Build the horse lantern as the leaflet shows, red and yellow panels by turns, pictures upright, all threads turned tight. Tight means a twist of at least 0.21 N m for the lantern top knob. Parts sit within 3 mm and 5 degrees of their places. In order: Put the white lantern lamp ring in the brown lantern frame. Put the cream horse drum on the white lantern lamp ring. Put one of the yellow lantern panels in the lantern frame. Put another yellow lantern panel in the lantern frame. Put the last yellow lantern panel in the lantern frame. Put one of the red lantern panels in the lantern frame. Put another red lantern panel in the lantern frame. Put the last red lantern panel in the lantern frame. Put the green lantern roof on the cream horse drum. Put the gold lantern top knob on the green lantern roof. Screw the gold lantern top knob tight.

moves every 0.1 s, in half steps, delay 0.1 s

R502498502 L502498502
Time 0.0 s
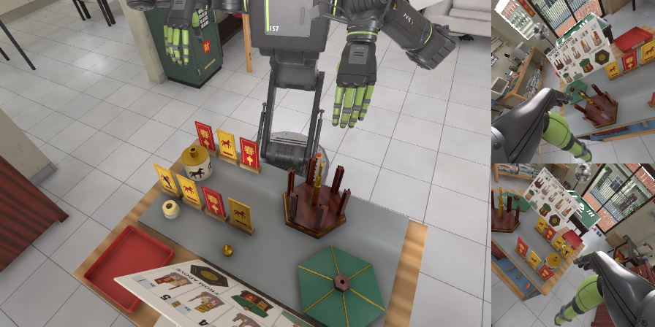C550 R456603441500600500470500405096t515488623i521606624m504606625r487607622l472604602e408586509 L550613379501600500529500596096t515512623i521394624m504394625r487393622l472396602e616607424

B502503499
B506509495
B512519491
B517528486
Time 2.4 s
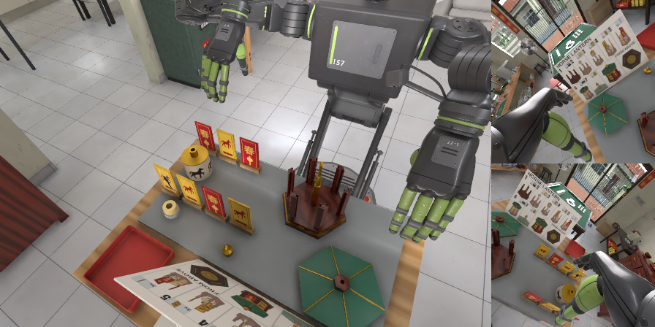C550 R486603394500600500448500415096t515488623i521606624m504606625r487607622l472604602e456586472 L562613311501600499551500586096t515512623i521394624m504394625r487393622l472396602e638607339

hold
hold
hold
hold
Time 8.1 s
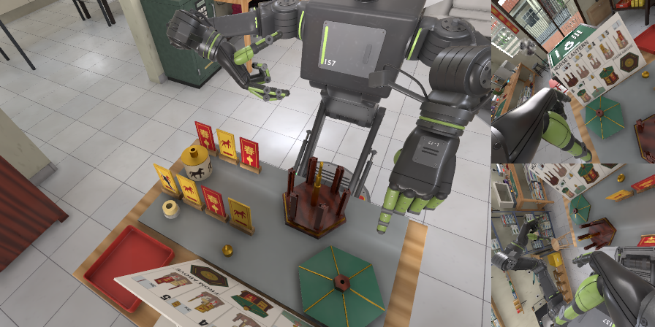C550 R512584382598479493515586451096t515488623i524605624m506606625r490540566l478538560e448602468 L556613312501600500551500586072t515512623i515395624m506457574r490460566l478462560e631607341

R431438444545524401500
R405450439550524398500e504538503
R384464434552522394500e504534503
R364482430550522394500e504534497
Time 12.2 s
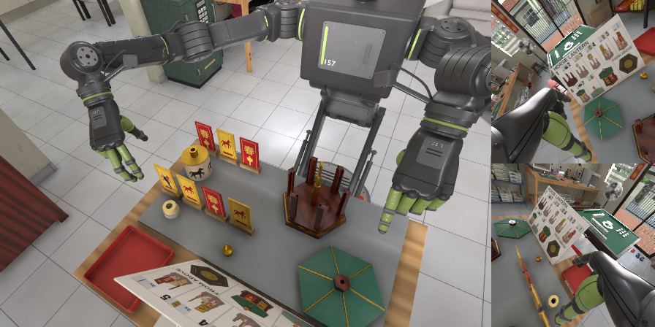C550 R430623356526596505505504400096t515489624i524603625m506604625r490540566l478538560e461594433 L558614313496600502551500586069t515511624i515396624m506457574r490460566l478462560e633608341

R506590503t500513500i500489500m500488500 L547546510518500531500t500487500i500513500
R505594505500502500500t500511500i500490500m500488500 L551556511518500531500t500489500i500513500
R504592503t500506500i500495500m500489500 L549558510518500531500t500487500i500512500
R501596504t500507500i500496500m500495500 L547562510520500531500t500489500i500510500m500500499r500500499l501499499
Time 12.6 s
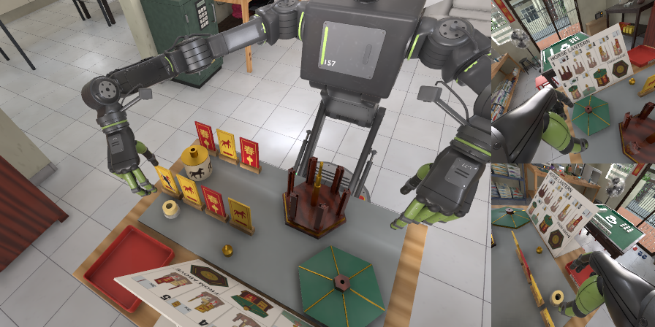C550 R431642357526596505505504400066t515506624i524585626m506587625r490540566l478538560e457606439 L566625315475596514551501586044t515494624i516414625m506457574r490460566l478461560e651618347

R501596504500500500500t500503500 L547564510520500531500t500496500i500503500m500499500r500501500
R501592504t500513499i499494499m500496499r500500498l501501498 L547568512520500531500t500492500i500509500m500500499r500500499
R504584503t500503500i500499500m500498500r500500499l501501499 L543568512518500531500t501482497i501519497m500500497r500500497l500500498
R504566503t500511499i500494500m500493499r500500498l500501498 L535560509513500524500t500501500i500498500m500500501r500500501l500501500e556480548
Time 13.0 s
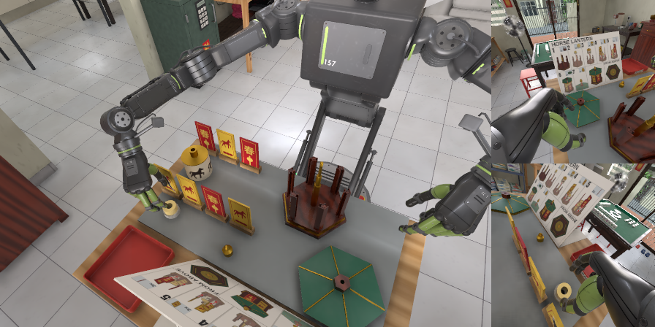C550 R431663357526596505505504400052t515515624i523581625m506582625r490540565l479539559e458616439 L575639318454584528551500586029t515484624i516424625m506456574r490460565l479461559e671622361

R502546502t500496500i500502500m500501500r500500501l500500501 L526548505510498517500r500500501l500500501
R500522502i500501500 L512528504i499488501m500500502
L504510503502500502500
R500498502 Lt500501500
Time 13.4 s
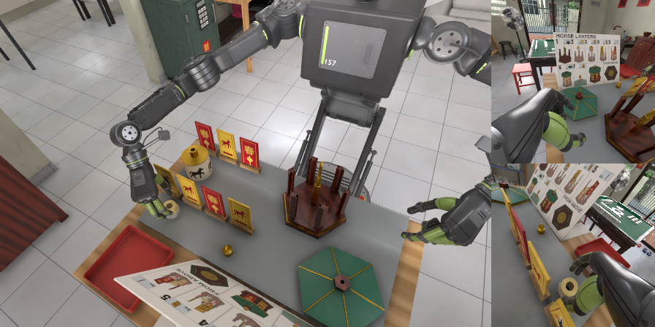C550 R431672357526596505505504400053t515513624i524582625m506582625r490540566l479539560e460621438 L579648319445577532551500586033t515486624i515420625m506456574r490460566l479461560e680619369

hold
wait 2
R501496504 L499496504
R501494504
L501496504
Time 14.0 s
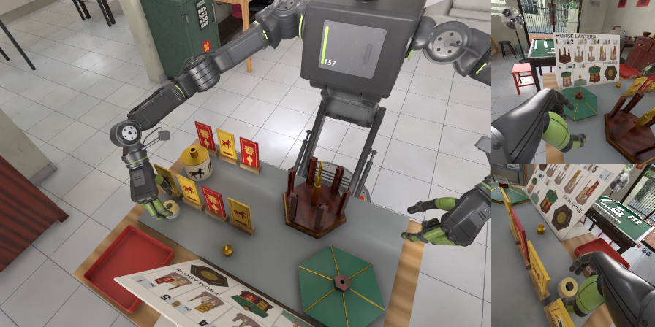C550 R431672357526596505505504400055t515512624i524582625m506582625r490540566l479539560e460621438 L579647319445577532551500586034t515487624i515420625m506456574r490460566l479461560e680619369

L501496504
hold
hold
R500510502t500506500i500495500m500495500
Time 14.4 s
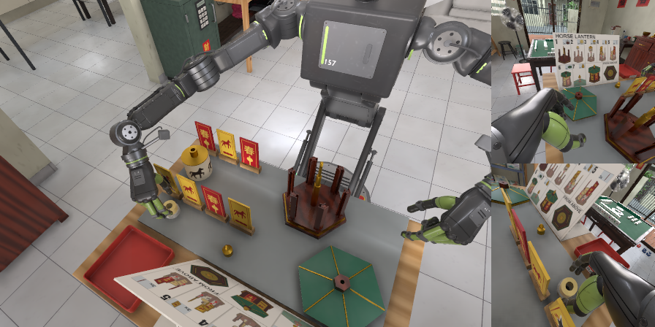C550 R431672357526596505505504400055t515512624i524582625m506582625r490540566l479539560e460621438 L579647319445577532551500586034t515487624i515420625m506456574r490460566l479461560e680618369

R498522502
R500526502i500495500
R500520502t500504500i500495500m500496500
R502510502i500495500m500496500
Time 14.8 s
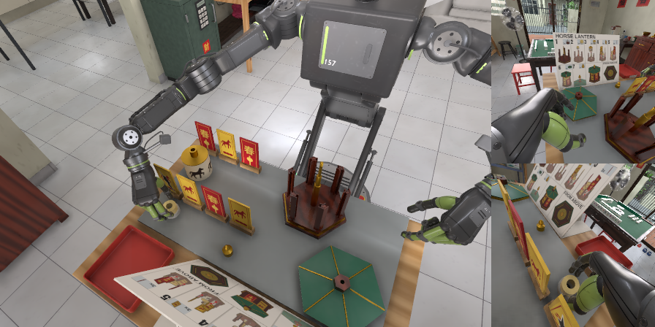C550 R431676357526596505505504400045t515517624i524577625m506578625r490540566l479539560e461622437 L579647319445577532551500586034t515487624i515420625m506456574r490460566l479461560e680618369

R502502502t500503500i500495500m500496500
Rt500503500i500495500m500496500
Rt500503500i500495500m500496500
Rt500503501i500495500m500496501
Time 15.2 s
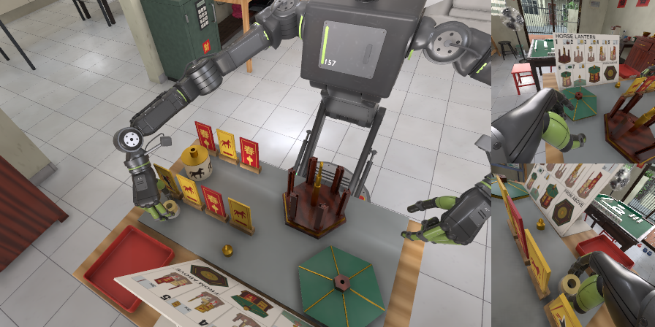C550 R431677357526596505505504400036t515521624i524571626m506572625r490540566l479539560e462622436 L579647319445577532551500586034t515487624i515420625m506456574r490460566l479461560e680618369

R501494504t500499500i500500499m500496500
R501468504i500501500m500498500
R501438504t500507498i500496499m500498499r500500499l500500499
R502412502t501515497i499492499m500496498r500500497l500500497
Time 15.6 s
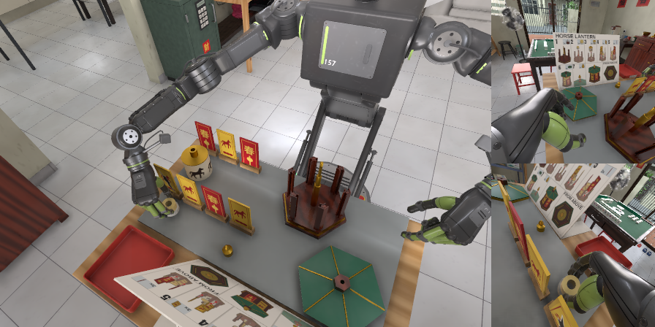C550 R431673357526596505505504400035t515520624i524570625m506569625r490540566l479539560e461622437 L579647319445577532551500586034t515487624i515420625m506456574r490460566l479461560e680618369

R506398503t501511498i499494499m500497499l501500497e482456516
R520396501500502500500t501510498i499495499m500495498r500500497
R536402503500504500500t500510498m500493497r500500497l501501498
R554412501500506500500i500499500m500491497l501500498
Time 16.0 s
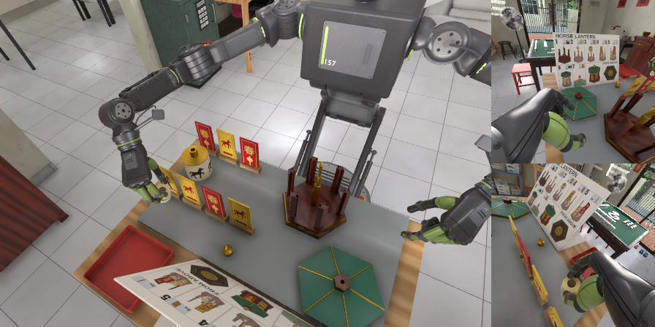C550 R434652357526597505504504400028t516525623i523564624m506571625r490540563l479539557e456614442 L579647319445577532551500586034t515487624i515420625m506456574r490460566l479461560e680618369

R568422501500508500500t500511498i500499500m500491497r500500497l500500498
R581432501500510500500t500513497i500498499m500490497r500500497l500500498
R585438499500510498500t500513497l500500498
R591446500500510498500t500514497i500496499m500488497r500501497l500501498
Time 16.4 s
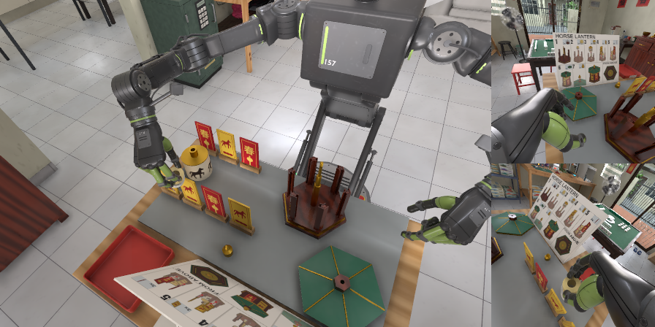C550 R449636356525597503497504400026t516526624i523563624m506570625r490540559l479540554e453611449 L579647319445577532551500586034t515487624i515420625m506456574r490460566l479461560e680618369

R593452500500510498500l500501498e497484508
R595458500500512500500e498480500
R597460499500512500500
R599466499500512498500r499501499l500501499
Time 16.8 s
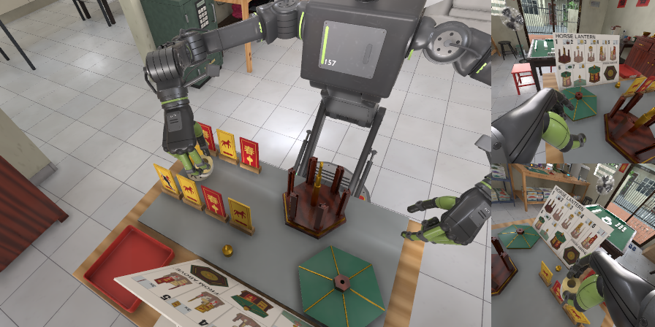C550 R469627356525597501488504401027t516525624i524563624m506571626r490541557l478541552e452607451 L579647319445577532551500586034t515487624i515420625m506456574r490460566l479461560e680618369

R601466499500512498500
R601472499500512498500
R601476499500512500500t499516496m500488495r500502499
R599478501500512500500
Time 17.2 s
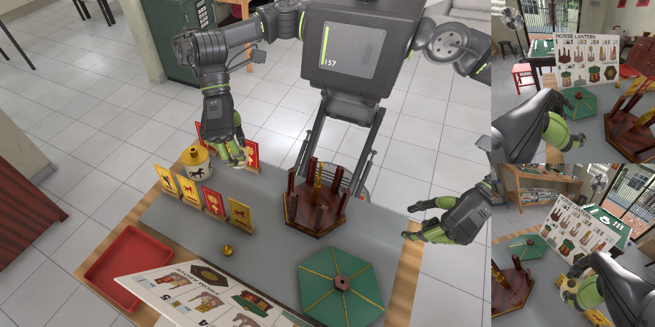C550 R491620355526597498480504402027t516525624i524563624m506571626r490542556l478542551e454604445 L580647319445577532551500586034t515487624i515420625m506456574r490460566l479461560e680619369

R601480501500512498500
R601484499500512498500e529474447
R603490499500512500500
R603494501500512500500
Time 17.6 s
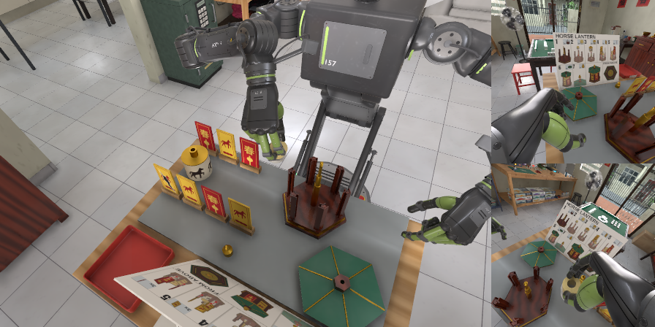C550 R513617354526596496471504404027t515525624i524563624m506571625r490543555l478542551e459600435 L580647319445577532551500586034t515487624i515420625m506456574r490460566l479461560e680619369

R599502501500512500500
R581514501500510500500
R558526502500506500500
R530522502t500513497i499499500m499489496
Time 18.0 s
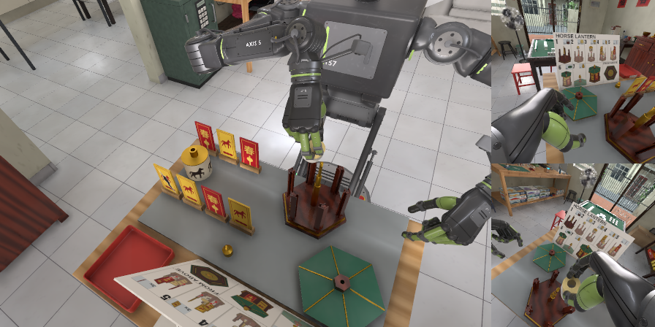C550 R533619353525597494463504407027t515525624i524563624m506571625r490543555l478542551e468597422 L580647319445577532551500586034t515487624i515420625m506456574r490460566l479461560e680619369

R508512503t500510498i500500501m499490497
R499506504
hold
hold
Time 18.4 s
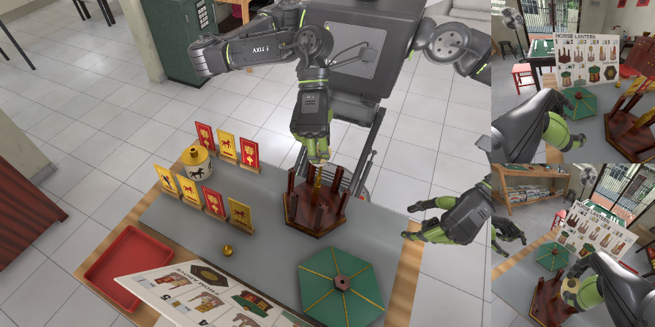C550 R535622353525597494463504407027t516525624i524563625m505571625r490543555l478542551e470598420 L579647319445577532551500586034t515487624i515420625m506456574r490460566l479461560e680619369

hold
hold
R497500504
hold
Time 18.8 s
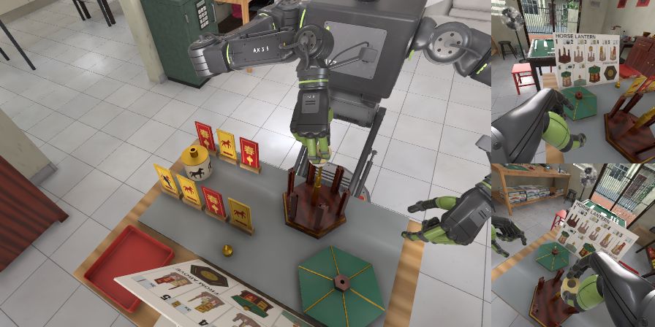C550 R535622353525597494463504407027t516525624i524563625m505571625r490543555l478542551e470598420 L580647319445577532551500586034t515487624i515420625m506456574r490460566l479461560e680619369

R497500504
Rt499511498
Ri500500499m501489496
Rt499513497i499499499
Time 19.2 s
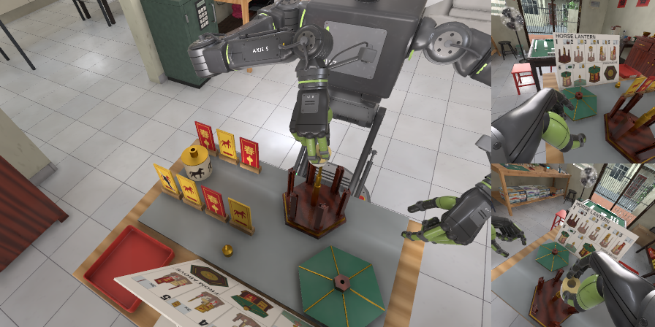C550 R535622353525597494463504407027t516525624i524562625m505571625r490543555l478542551e470598420 L580647319445577532551500586034t515487624i515420625m506456574r490460566l479461560e680619369

R497500504498502498500t499516496i499498499m500487496
R497498504493500493500t498511497i500501500m500490496
R499498506485500488500t499512497i499500500m500489496
R499498506483500488500t499510497i500501500m500490496
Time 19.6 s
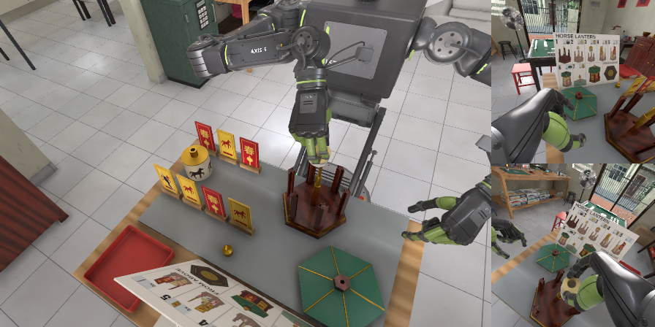C550 R535622353529595491463502407027t515525624i524563625m506571625r490543555l478542551e469600421 L580647319445577532551500586034t515487624i515420625m506456574r490460566l479461560e680619369

R497498508484500486500
R499496506482498485500
R499496506482498485500t500511498e480522528
R499498506483500488500
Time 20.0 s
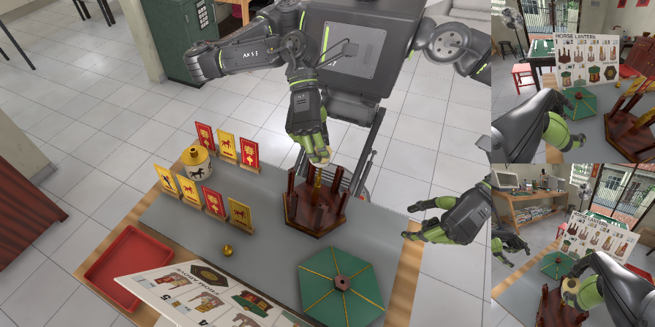C550 R535622354538590479463494407028t515524624i524563624m506571625r490543555l478542551e465606426 L579647319445577532551500586034t515487624i515420625m506456574r490460566l479461560e680619369

R497500506485500488500
R497500504489500491500
R499500504493500493500
R499508504
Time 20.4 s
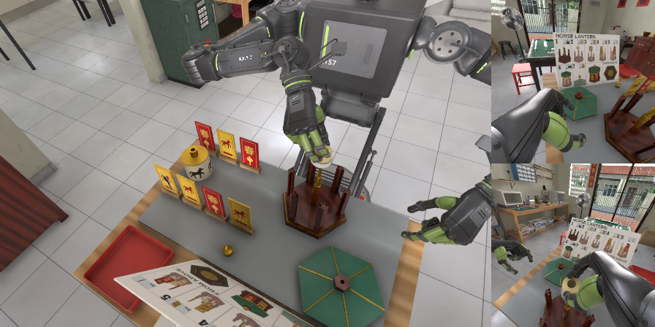C550 R535622354545584470462488408028t515524624i524563624m506571625r490543555l478542551e462610431 L580647319445577532551500586034t515487624i515420625m506456574r490460566l479461560e680618369

R499522504
R499540504
R499554504
R500568502
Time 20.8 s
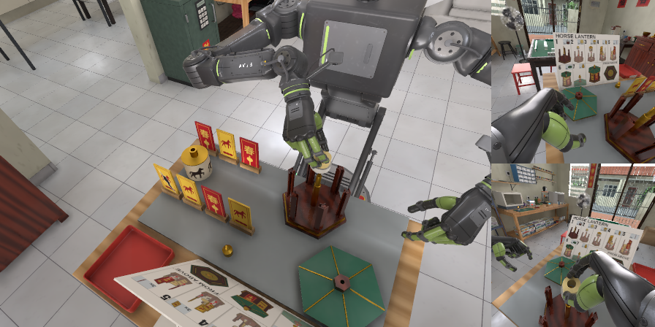C550 R535629354546584470462488408028t515524624i524563624m506571625r490543555l478542551e462614433 L580647319445577532551500586034t515487624i515420625m506456574r490460566l479461560e680618369

R500576502
R499566504e502538514
R499550504e500526512
R499540504e501522510
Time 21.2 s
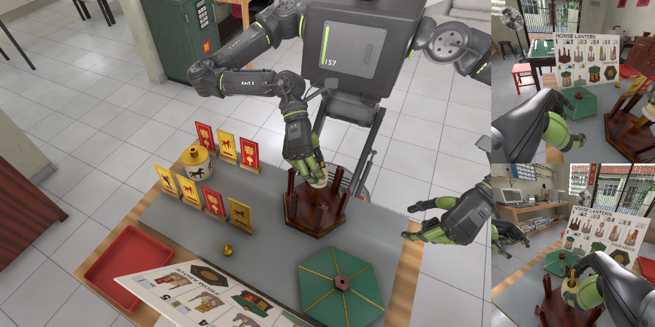C550 R535644354545584470462487408028t515524624i524563624m506571625r490543555l478542551e462624436 L580647319445577532551500586034t515487624i515420625m506456574r490460566l479461560e680619369

R500540502
R499562504t499513497i500500501m499489497
R499588506t500514496i498494499m499491498
R497608508t499515496i497491499m500489498
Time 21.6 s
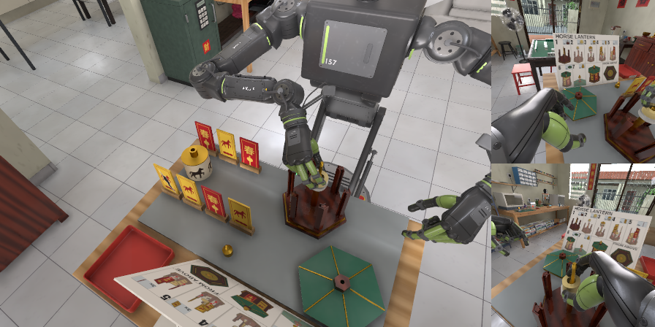C550 R536648353546582466463483409028t519526624i526567625m506572625r490543555l478542551e462628438 L580647320445577532551501586034t515487624i515420625m506456574r490460566l479461560e680619369

R497500494502500500500i496489498
hold
Ri497491498
Ri498495499m500492497
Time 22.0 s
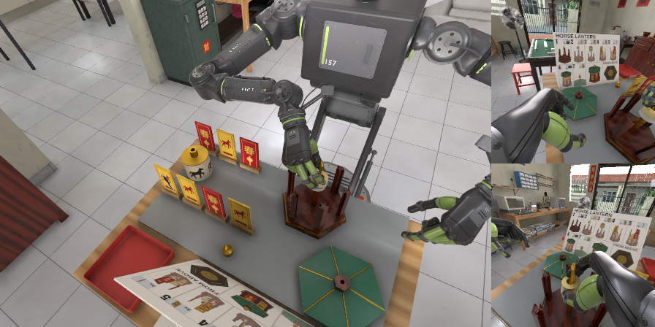C550 R535647353547581465463482409028t518524624i525564625m506570626r490543555l478542551e462629439 L580647319445577532551500586034t515487624i515420625m506456574r490460566l479461560e680619369

hold
R500502502t500518495
hold
R498500502
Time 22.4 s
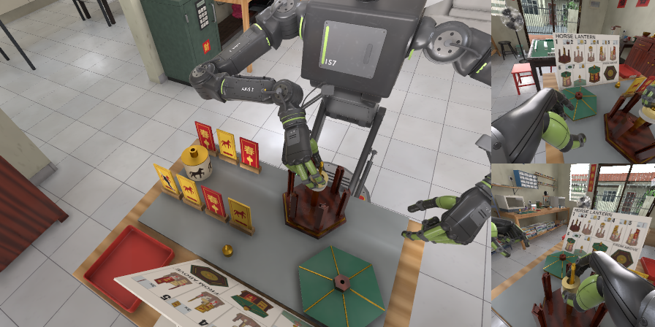C550 R535647353547581465463482409028t517525624i525565625m506571626r490543555l478542551e462629439 L580647319445577532551500586034t515487624i515420625m506456574r490460566l479461560e680619369

R497498504496500497500
R495496505489498492500
R495494507481496487500
R495490509478494483500
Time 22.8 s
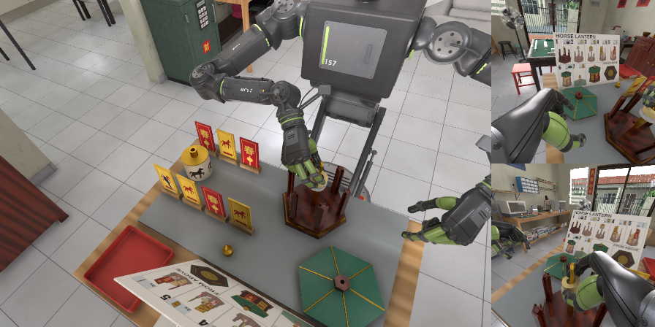C550 R535647353550578462463479409028t517526624i525565625m506571626r490543555l478542551e462630441 L580647319445577532551500586034t515487624i515420625m506456574r490460566l479461560e680619369

R497480510484496486500t502517496m500490497
R497470506491498493500e492494511
R500462502494498497500e492480497
R500458502e493474491
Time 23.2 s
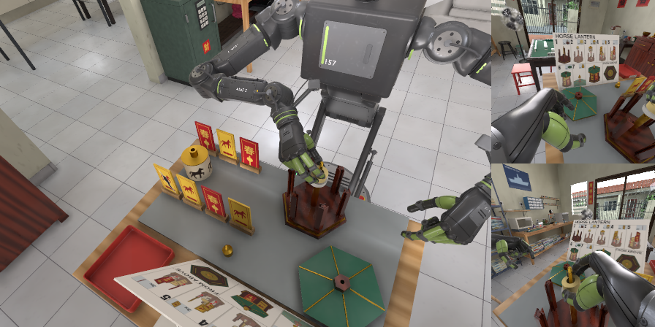C550 R535642354557569456464473411027t518526624i524565625m506572626r490543555l478542551e460634448 L580647319445577532551500586034t515487624i515420625m506456574r490460566l479461560e680619369

R499446504
R497430504
R493420505500498500500
R489420507502496502500
